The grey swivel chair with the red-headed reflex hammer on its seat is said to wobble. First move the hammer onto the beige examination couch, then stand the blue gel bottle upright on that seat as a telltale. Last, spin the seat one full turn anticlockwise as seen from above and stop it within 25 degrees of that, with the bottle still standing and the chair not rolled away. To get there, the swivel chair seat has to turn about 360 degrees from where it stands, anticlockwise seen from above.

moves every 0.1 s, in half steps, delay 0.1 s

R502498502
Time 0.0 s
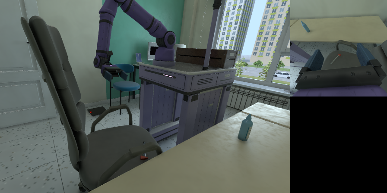C519 R467543448566531432431492429094e455429509

R506506501503504504500
R510520498503508508500
R520546497508514513500
R532572497513520516500
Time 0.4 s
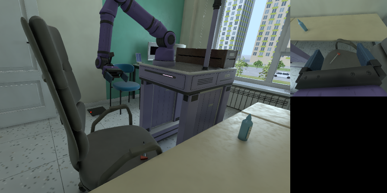C519 R469547448562535430428490432094e455429508

R540586497514522512500
R544596499515520508500
R547600500515518506500e493570457
R551598500514518502500e494578454
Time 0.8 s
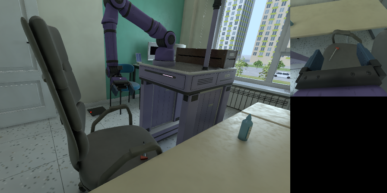C519 R477567447548548426419492442094e453438503

R551596500512516498500e495584458
R551596502510516496500
R553598501510518496500
R551596502510520496500
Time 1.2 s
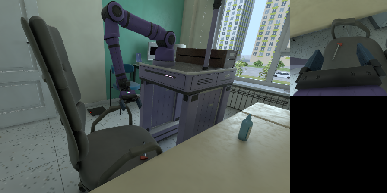C519 R489589447539553425412498453094e452457493

R551594502510520496500
R551596502508524499500
R546594498509528503500
R538588496509530505500
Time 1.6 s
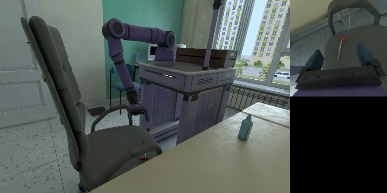C519 R500611446527558423405503469094e454480486

R530574495507528507500
R517550495505520507500
R508526497505512503500
R502508500502506502500
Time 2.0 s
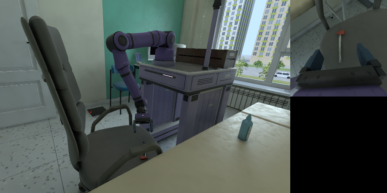C519 R505625445511563423401500486094e461497479

hold
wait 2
R502498500
hold
R502496500
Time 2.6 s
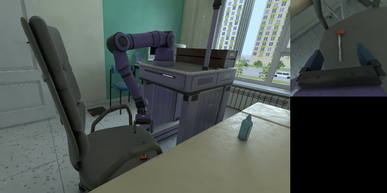C519 R505626445509563423401500488094e462498478

R502496500
hold
hold
R502500500500500500460
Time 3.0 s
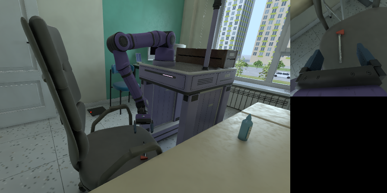C519 R505626445509563423401500488094e462498478

R502510489500500500460
R504522477500500500462
R509542460
R511556447
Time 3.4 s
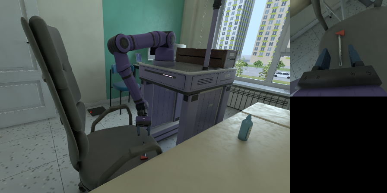C519 R506629441509563423401500488052e463500477

R511562447
R509560458
R506550473
R502534488
